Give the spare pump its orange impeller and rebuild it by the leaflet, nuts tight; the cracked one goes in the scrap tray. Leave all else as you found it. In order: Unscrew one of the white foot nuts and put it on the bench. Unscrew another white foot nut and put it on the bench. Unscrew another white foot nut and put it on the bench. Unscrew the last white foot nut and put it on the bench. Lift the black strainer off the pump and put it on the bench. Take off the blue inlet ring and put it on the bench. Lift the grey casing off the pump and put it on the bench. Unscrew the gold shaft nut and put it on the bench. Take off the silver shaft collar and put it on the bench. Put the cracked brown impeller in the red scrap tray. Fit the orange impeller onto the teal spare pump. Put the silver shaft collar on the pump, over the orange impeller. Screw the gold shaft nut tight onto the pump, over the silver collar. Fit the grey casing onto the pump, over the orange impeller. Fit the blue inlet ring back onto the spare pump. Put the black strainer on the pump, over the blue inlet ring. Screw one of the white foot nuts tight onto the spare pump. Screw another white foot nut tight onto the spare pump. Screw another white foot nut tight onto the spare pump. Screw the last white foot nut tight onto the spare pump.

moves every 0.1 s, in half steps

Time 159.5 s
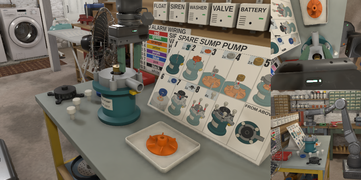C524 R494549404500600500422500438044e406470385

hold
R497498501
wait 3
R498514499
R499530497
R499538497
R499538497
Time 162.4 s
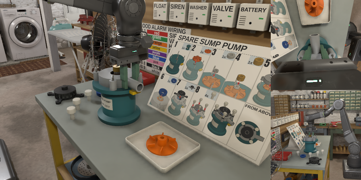C524 R494563404500600500422500438029e409471386

R497458501
R496442500500500500500
R498436499
R500434496
R504440486
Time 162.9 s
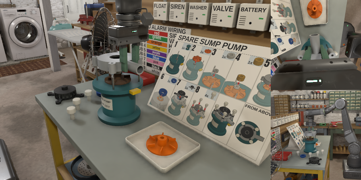C524 R494548404501600500422500438029e405470385

R518460458
R532480429
R544494402
R550502389
R551518387
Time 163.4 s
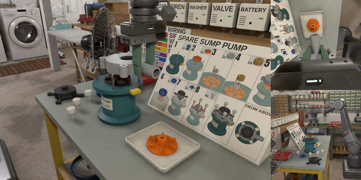C524 R505546381500600500422500438029e412471380

R551534392
R550550395
R546560398
R544566402
R544566403
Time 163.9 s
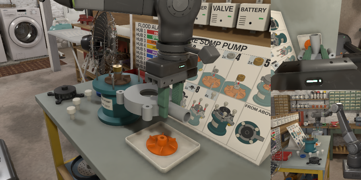C524 R519561353500600500422500438029e428479371

R544566403
R546566402
R546566402
R544566402
R543564405
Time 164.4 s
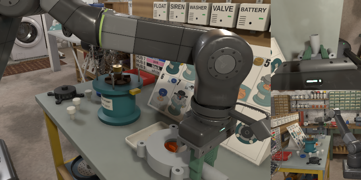C524 R530578329500600500422500438029e446494359

R540564415
R528562440
R515558467
R505542489
R498528499
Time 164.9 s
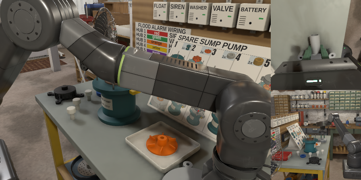C524 R537595314501600499422500438029e456507350

R496512503
hold
hold
hold
R498500499500500500511
hold
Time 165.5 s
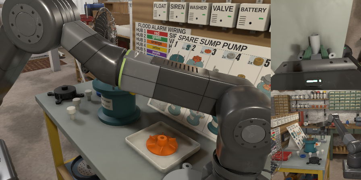C524 R537597314500600500422500437029e457508350

hold
R497500501
hold
hold
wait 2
R497478501
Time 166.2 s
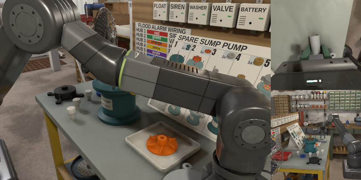C524 R537597314500600500422500438040e457508350

R497458501
R496444503
R492442507500502500504
R482444529501510498500
R469452556500518500500
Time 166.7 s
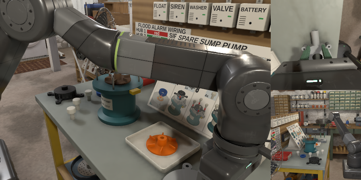C524 R536584317500600500420500440040e453502352

R454452582500526500500
R447452599500532500500
R441450605500534500500
R441450605500534500500
R441450605500536500500
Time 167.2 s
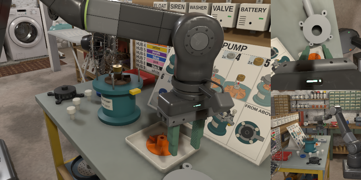C524 R522571343501600500406500465044e436485366

R442450608502536501500
R442450608502534501500
R443450606502534501500
R441450605502534501500
R441450605500534500500
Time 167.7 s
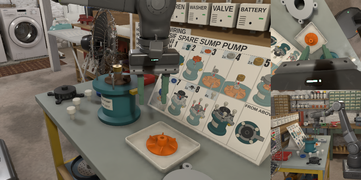C524 R507558372501600500400501497044e418474376

R442450608500536500500
R442452608502536501500
R441456607502534501500
R441464607502534501500
R444476604502534501500
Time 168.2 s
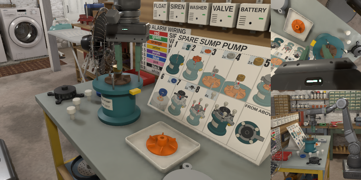C524 R492547401501600500405501530044e402468383

R450488596502532501500
R460496574500524500500
R472500549500516500500
R484500524502508501500
hold
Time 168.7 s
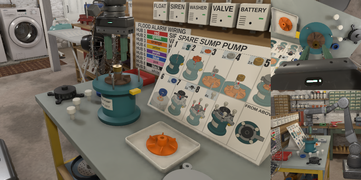C524 R483545418501600500412501548044e398468386

hold
hold
hold
hold
R500498500
hold
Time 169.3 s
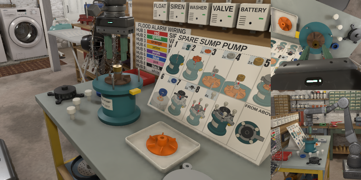C524 R483545418500600500412500548044e398468386

hold
hold
R499516497
R499534497
R498538499
R498532499
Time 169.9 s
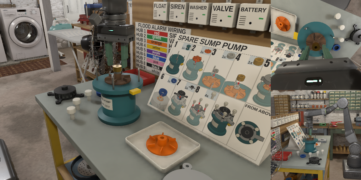C524 R483552418500600500412500548044e399468387

R498518499
hold
hold
R498498499500502500460
R498498499500502500460
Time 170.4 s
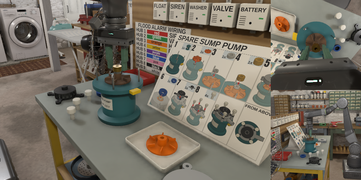C524 R483553418500600500413500549044e400468387

R498498499500500500460
hold
hold
R498500499500500500473
hold
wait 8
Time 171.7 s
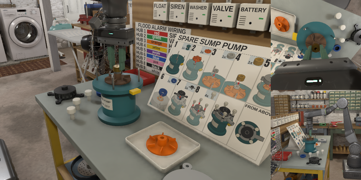C524 R483553418500600500413500548027e400468387

R498500499500454500500
R498500499500408500500
R498500499500392500500
R498500499500390500500
R498500499500390500500
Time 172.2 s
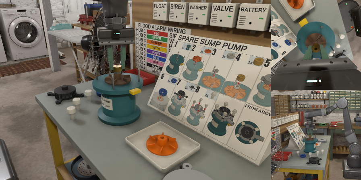C524 R483553418500600500406500466027e400468387

R498500499500390500500
R498500499500390500500
R498500499500390500500
R498500499500390500500
R498500499500390500500
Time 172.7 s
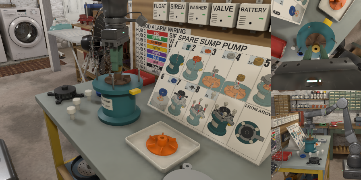C524 R483553418500600500480500402027e400468387

R498500499500390500500
R498500499500390500500
R498500499500390500500
R498500499500390500500
R498500499500390500500
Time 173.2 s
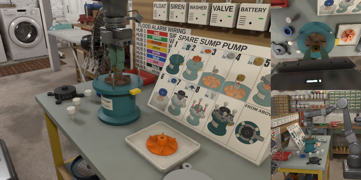C524 R483553418500600500574500432027e400468387

R498500499500390500500
R498500499500390500500
R498500499500390500500
R498500499500390500500
R498502499500390500500
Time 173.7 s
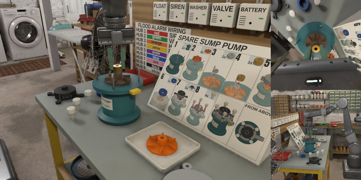C524 R483553418500600500596500528027e400468387

R498502499500390500500
R498502499500390500500
R498502499500390500500
R498502499500390500500
R498502499500390500500
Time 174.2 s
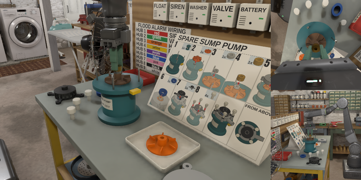C524 R483553418500600500525500597027e399468387

R498502499500398500510
R498502499500436500509
R498502499500476500500
hold
R498498499500508500500
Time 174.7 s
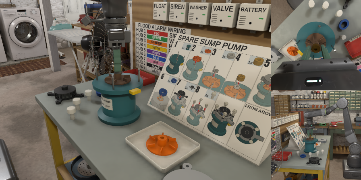C524 R483553418500600500486500599036e400468387

R498498499500544500500
R498498499500582500500
R498498499500602500500
R498498499500606500500
R498498499500604500500
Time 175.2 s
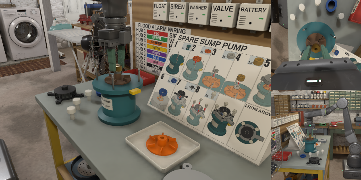C524 R483553418500600500562500578036e400468387

R498500499500604500500
R498500499500604500500
R498498499500604500500
R498498499500606500500
R498498499500606500500
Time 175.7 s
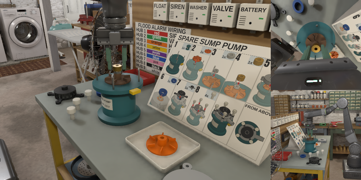C524 R483553418500600500600500492036e399468387

R498500499500604500500
R498500499500604500500
R498498499500604500500
R498498499500604500500
R498498499500604500500
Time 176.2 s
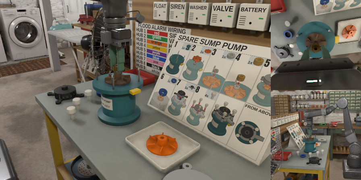C524 R483553418500600500549500413036e399468387

R497500501500606500500
R497500501500606500500
R498500499500604500500
R498498499500604500500
R498498499500604500500
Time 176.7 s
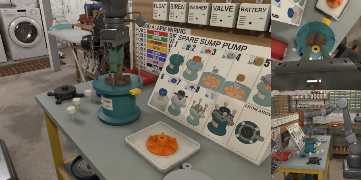C524 R483553418500600500455500411036e400468387

R498498499501604498500
R498500499501604498500
R498498499500606500500
R498498499500606500500
R498498499500604500500
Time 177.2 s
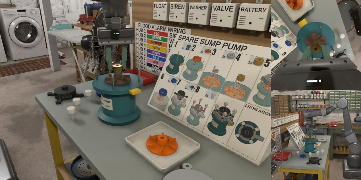C524 R483553418500600500402500479036e400468387

R498500499500604500500
R500500500501604498500
R500498500501598498500
R498498499500562500500
hold
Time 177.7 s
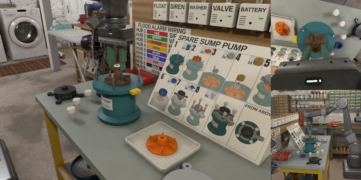C524 R483553418500600500420500560036e400468387

hold
hold
R498498499500500500485
hold
hold
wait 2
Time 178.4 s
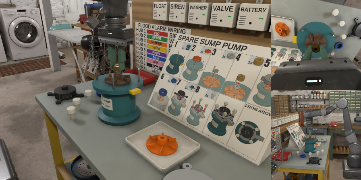C524 R483553418500600500420500560027e400468387

R498500499
R498500499501476498500
R498500499501434498492
R498500499500406500500
R498500499500398500500
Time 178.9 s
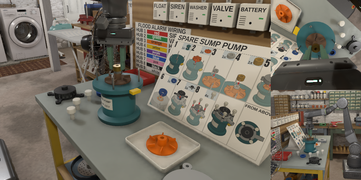C524 R483553418500600500403500523027e400468387

R498500499500396500500
R498500499500394500500
R498500499500394500500
R498500499500396500500
R498500499500396500500
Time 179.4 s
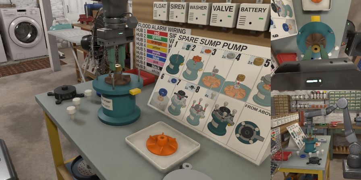C524 R483553418500600500434500425027e400468387

R498500499500396500500
R498500499500394500500
R498500499500394500500
R498500499500396500500
R498500499500396500500
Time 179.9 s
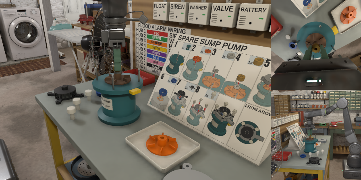C524 R483553418500600500525500403027e400468387

R498500499500396500500
R498500499500394500500
R498500499500394500500
R498500499500396500500
R498500499500396500500
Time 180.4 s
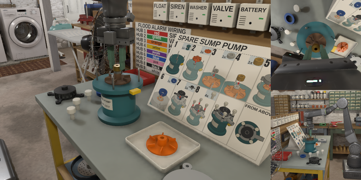C524 R483553418500600500595500467027e400468387

R498500499500394500500
R498502499500394500500
R498502499500396500500
R498502499500396500500
R498502499500396500500
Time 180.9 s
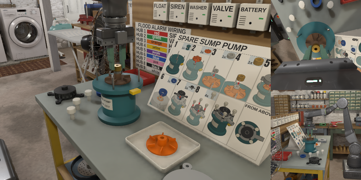C524 R483553418500600500580500561027e400468387

R498502499500396500500
R498502499500394500500
R498502499500394500500
R498502499500396500500
R498502499500420500510
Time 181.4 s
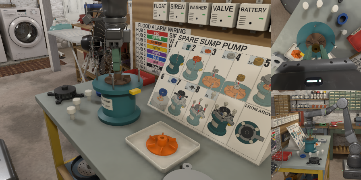C524 R483553418500600500496500600027e400468387

R498502499500460500509
hold
hold
hold
hold
